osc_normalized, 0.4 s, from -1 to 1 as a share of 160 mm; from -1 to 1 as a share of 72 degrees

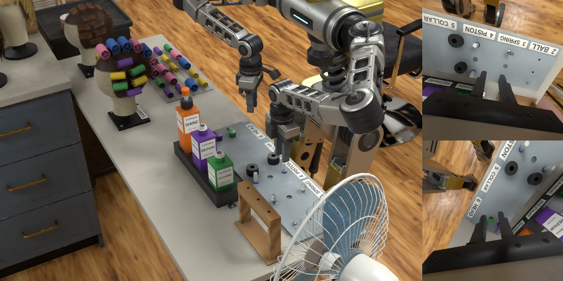R 247 -67 937, 0 0 -100, 71 71 0, 25. L 283 175 911, 0 -1 -100, 0 100 -1, 28. Base. Camera 1038 1428 1979, -32 -76 -57, -90 44 -7

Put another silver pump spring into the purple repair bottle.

[0.000, 0.000, 0.000, 0.000, 0.000, 0.000, 0.54, -0.236, 0.261, -0.352, 0.000, 0.000, 0.000, 0.50, 0.000, 0.000, 0.000]
